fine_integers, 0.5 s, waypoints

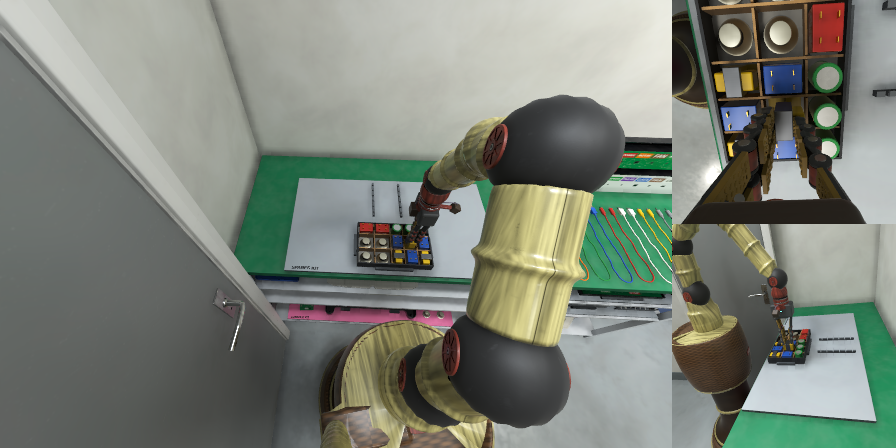R 458 -163 949, -1 0 -100, 97 -22 -1, 20. Base. Camera 45 178 1736, 54 -9 -84, -16 -99 0
45826,-16311,94927,-24498,-19526,136,1975,0,0,0

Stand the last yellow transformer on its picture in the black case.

45916,-16377,92092,-24581,-19576,196,2989,-3,-6,0
